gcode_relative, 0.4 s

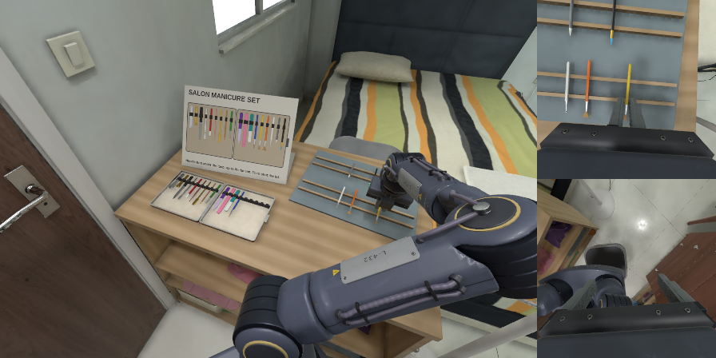R 241 -260 322, 0 0 -100, 0 -100 0, 110. L 515 398 59, 23 19 -95, 65 -76 0, 10. Base. Head 67 44. Camera 4 75 660, 28 66 -70, 92 -39 0

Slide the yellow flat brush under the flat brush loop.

T2 G91 G1 X2.6 Y0.5 Z-17.1 A0.0 B0.0 C0.0 S16.7
